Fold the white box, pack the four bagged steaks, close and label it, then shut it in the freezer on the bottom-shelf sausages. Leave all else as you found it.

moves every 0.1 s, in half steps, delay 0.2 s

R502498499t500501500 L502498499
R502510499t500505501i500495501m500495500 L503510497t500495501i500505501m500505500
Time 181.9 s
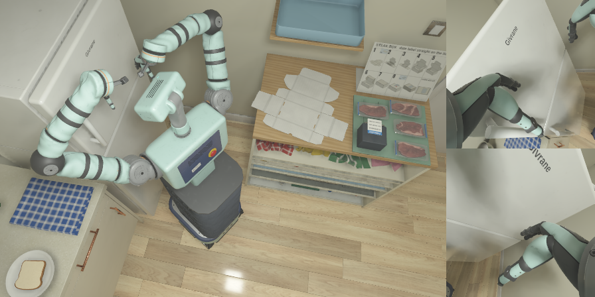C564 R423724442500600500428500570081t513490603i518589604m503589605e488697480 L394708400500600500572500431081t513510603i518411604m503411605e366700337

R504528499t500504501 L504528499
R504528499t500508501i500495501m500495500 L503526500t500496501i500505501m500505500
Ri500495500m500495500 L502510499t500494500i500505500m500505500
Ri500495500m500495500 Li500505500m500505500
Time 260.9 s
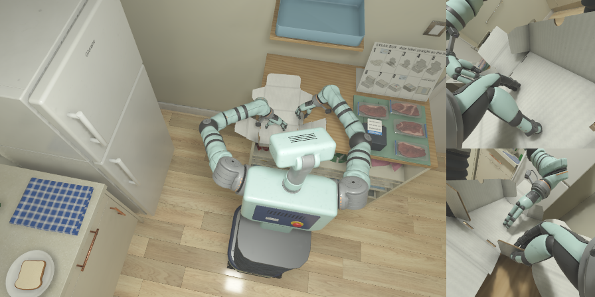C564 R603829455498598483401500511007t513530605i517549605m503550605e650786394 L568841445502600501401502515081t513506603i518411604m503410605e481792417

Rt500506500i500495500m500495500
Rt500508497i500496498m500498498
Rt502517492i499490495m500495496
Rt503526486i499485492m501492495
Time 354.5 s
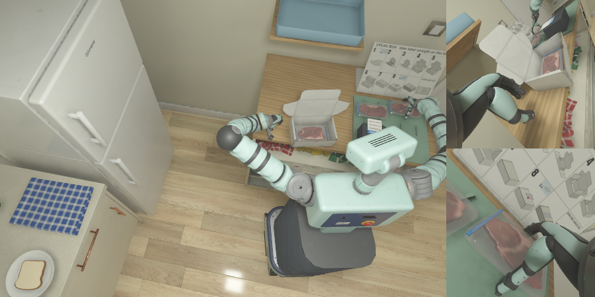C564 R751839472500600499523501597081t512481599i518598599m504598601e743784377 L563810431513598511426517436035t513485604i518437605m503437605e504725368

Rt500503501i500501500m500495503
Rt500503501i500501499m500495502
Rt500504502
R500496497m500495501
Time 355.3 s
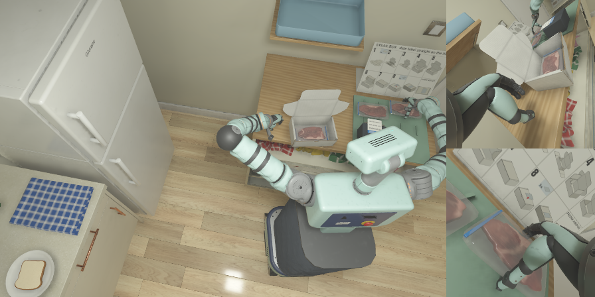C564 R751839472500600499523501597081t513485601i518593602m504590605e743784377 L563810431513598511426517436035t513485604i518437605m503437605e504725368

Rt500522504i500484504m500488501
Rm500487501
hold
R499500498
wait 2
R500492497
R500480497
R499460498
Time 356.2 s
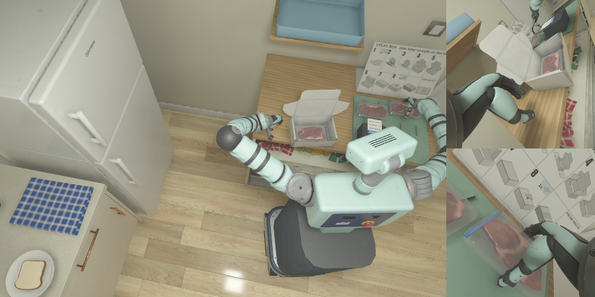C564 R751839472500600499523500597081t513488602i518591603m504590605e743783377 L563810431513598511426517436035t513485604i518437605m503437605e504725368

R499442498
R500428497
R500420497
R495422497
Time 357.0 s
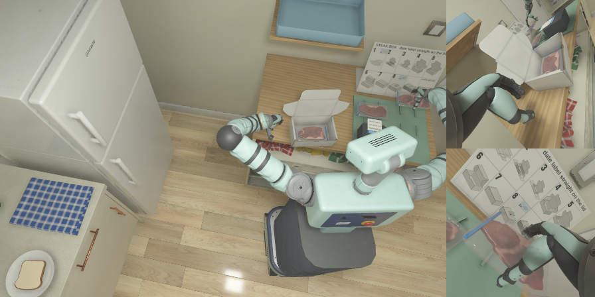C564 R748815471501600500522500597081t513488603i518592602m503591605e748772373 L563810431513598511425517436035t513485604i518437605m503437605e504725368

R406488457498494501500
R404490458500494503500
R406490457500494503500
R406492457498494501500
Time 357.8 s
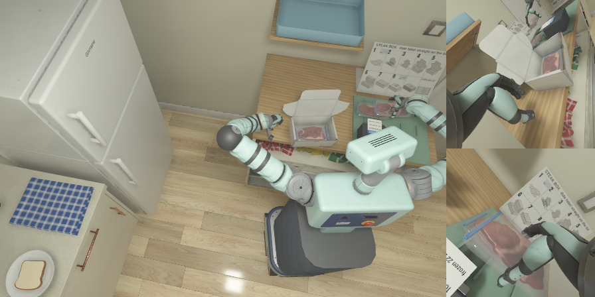C564 R708811453501600500515500599081t513488603i518592602m503591605e750768370 L563810431513598511425517436035t513485604i518437605m503437605e504725368

R406490457498494501500t498519502m501485501
R405490460498494501500
R404492464498494501500
R400494472498494501500
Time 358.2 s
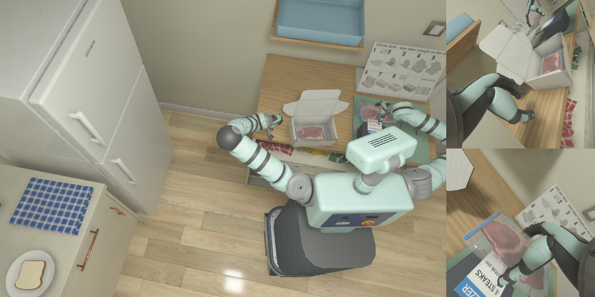C564 R688809443501600500511500599081t513489603i518592602m503591605e745770378 L563810431513598511425517436035t513485604i518437605m503437605e504725368

R398498482500494500500
R397500490501494502500
R399500492500494503500
R399500492498494501500
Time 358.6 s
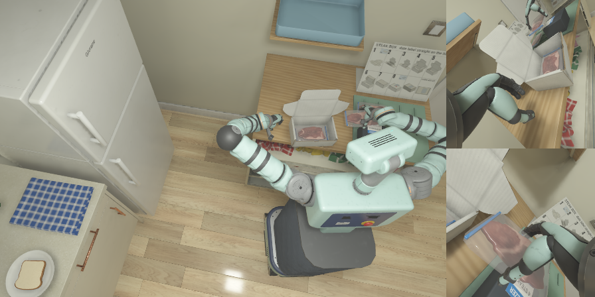C564 R666809438501600500507500600081t513489603i519593602m504592605e733773393 L563810431513598511426517436035t513485604i518437605m503437605e504725368

R397502490500494500500
R399502492t497517502i498482505m501483502
R400502493501496502500
R401506495501494502500e409516535
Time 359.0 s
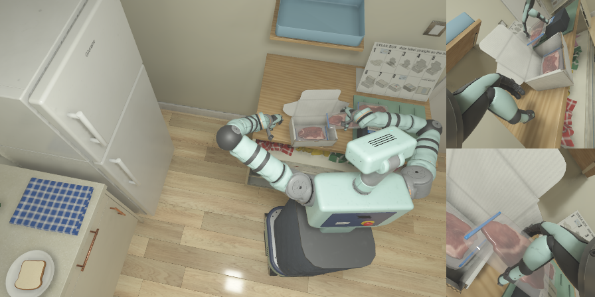C564 R643810437501600499503500600081t513489603i519593602m504592605e714774406 L563810431513598511426517436035t513485604i518437605m503437605e504725368

R405512496501494502500
R422512498500496503500
R442508499500496503500
R470502499
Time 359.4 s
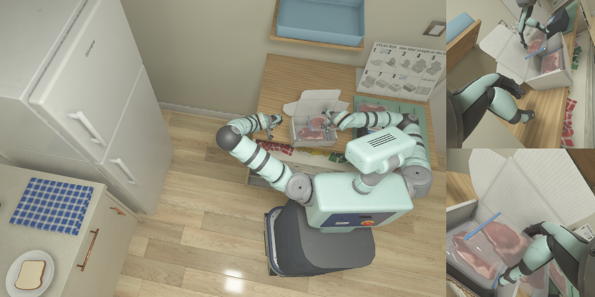C564 R621813436501600500500500600081t512489603i518593602m504592605e694776412 L563810431513598511426517436035t513485604i518437605m503437605e504725368

R495498497
hold
Rt498516502i499481504
hold
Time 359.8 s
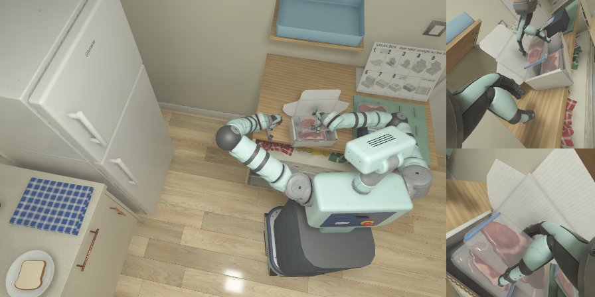C564 R615814436500600500498500600081t512489603i518593602m504592605e690777413 L563810431513598511426517436035t513485604i518437605m503437605e504725368

hold
hold
R504496499
hold
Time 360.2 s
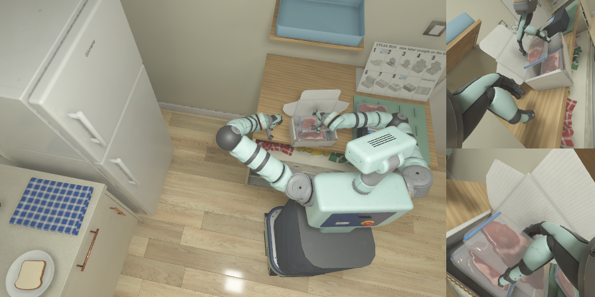C564 R615814436500600500498500600081t512489603i518592602m504591605e691777413 L563810431513598511426517436035t513485604i518437605m503437605e504725368

hold
hold
hold
R500510494
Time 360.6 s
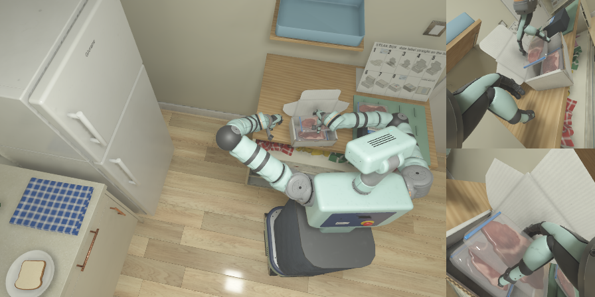C564 R616814436500600500498500600081t512489603i518592602m504591605e691777413 L563810431513598511426517436035t513485604i518437605m503437605e504725368

R502528490
R504546492t499515502
R503560495
R503562495
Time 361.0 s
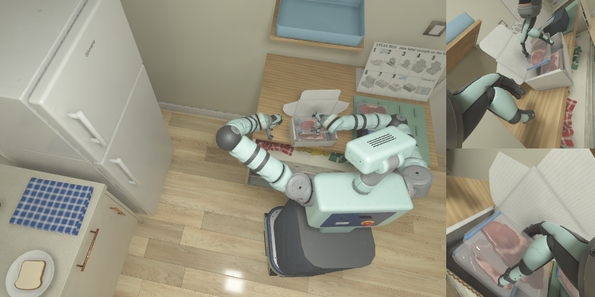C564 R615820435500600500498500600081t512489603i518592602m504591605e691781412 L563810431513598511426517436035t513485604i518437605m503437605e504725368

R502552496
R502536496
R502520496
R502506499
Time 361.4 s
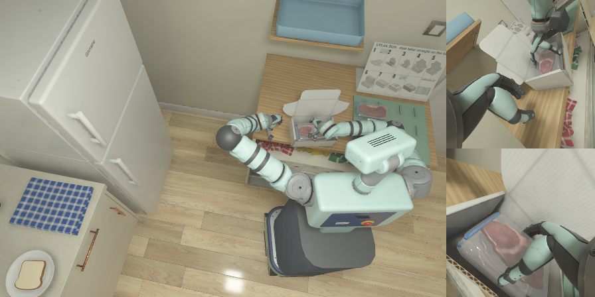C564 R616833435500600500498500600081t512489603i518592602m504591605e691789409 L563810431513598511426517436035t513485604i518437605m503437605e504725368

hold
hold
R503498497t499511502i499486504m501487502
Rt500504501i500495502m500496501
Rt500499500i500501500m500501500
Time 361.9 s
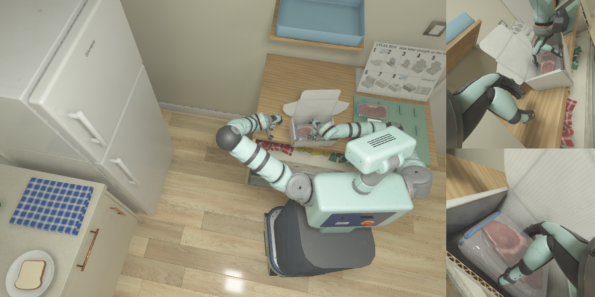C564 R615834435500600500498500600081t513489603i518592602m504591605e691790409 L563810431513598511426517436035t513485604i518437605m503437605e504725368

Rt500499500i500501499m500501499
Rt500499500i500501499m500502499
Rt500499500i500502498m500503498
Rt500496498i500506496m500505496
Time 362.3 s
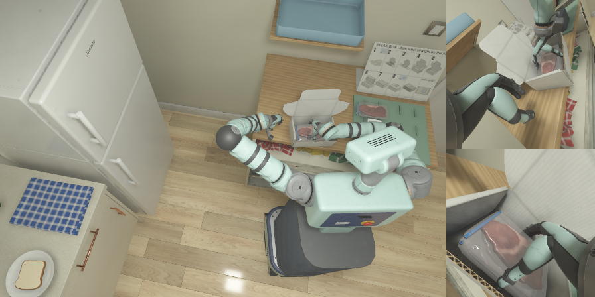C564 R616834435500600500498500600081t513486602i518593602m504593605e691790409 L563810431513598511426517436035t513485604i518437605m503437605e504725368

Rt500495497m500503497
Rt500497498i500503499m500501499
Rt500500499i500500501
Ri500497502
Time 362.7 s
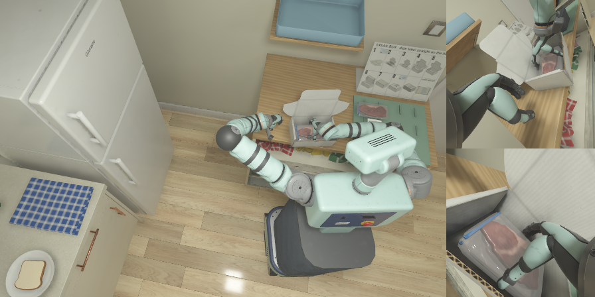C564 R616834435500600500498500600081t513482600i518598598m504597602e691790409 L563810431513598511426517436035t513485604i518437605m503437605e504725368

R500492497t500501500i500496502
R500484497
R503460497
R504436499
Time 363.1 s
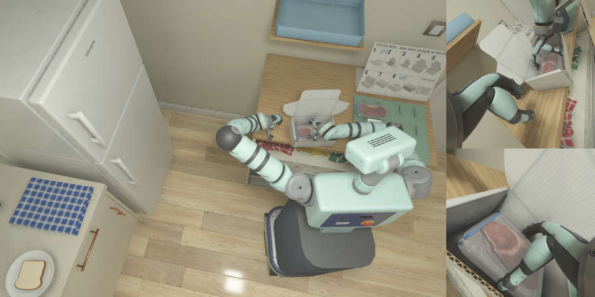C564 R615833435500600500498500600081t513483600i518596600m504596602e691789409 L563810431513598511426517436035t513485604i518437605m503437605e504725368

R514420498
R531418500502502499500
R561434501500504500500
R588454502499506498500
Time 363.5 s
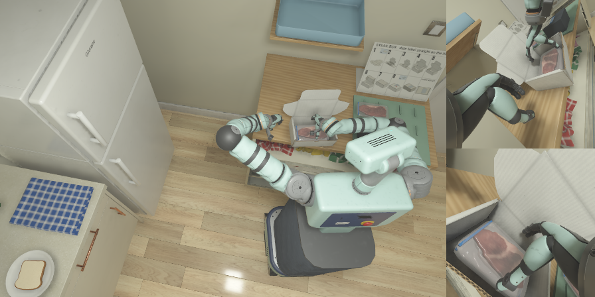C564 R618819435500600500499500600081t513483600i518595600m504596602e694779412 L563810431513598511426517436035t513485604i518437605m503437605e504725368

R602470503499506498500e589486472
R608480503499506498500e593496461
R609488502499506498500
R610494503500506500500
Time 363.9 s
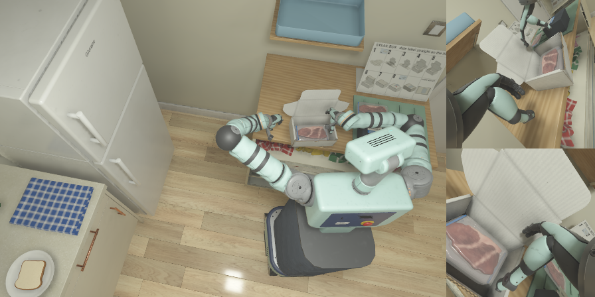C564 R637810436500600500502500600081t513483600i518595600m504596602e713775406 L563810431513598511426517436035t513485604i518437605m503437605e504725368

R610494503500506500500
R609494505499508498500
R606494507499508498500
R601496511499506498500
